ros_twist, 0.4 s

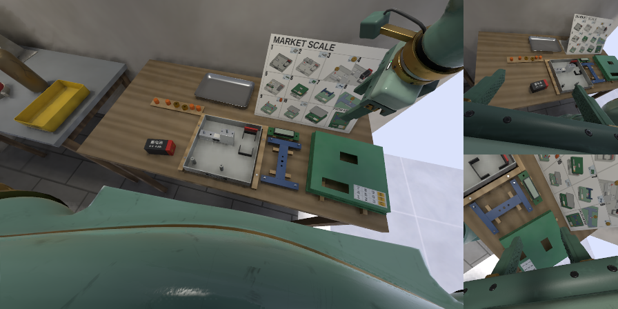R 425 -210 310, 34 0 -94, 88 -34 32, 62. L 198 496 406, 77 -40 -50, -44 -90 5, 110. Base. Camera 123 11 566, 44 8 -89, 19 -98 0

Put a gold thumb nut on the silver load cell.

right_twist: {linear: {x: 0.000, y: 0.000, z: 0.000}, angular: {x: 0.00, y: 0.00, z: 0.00}}
right_gripper: {position: 0.062}
left_twist: {linear: {x: -0.001, y: 0.000, z: 0.000}, angular: {x: 0.00, y: 0.00, z: 0.00}}
left_gripper: {position: 0.110}
cmd_vel: {linear: {x: -0.071, y: 0.188}, angular: {z: -0.283}}
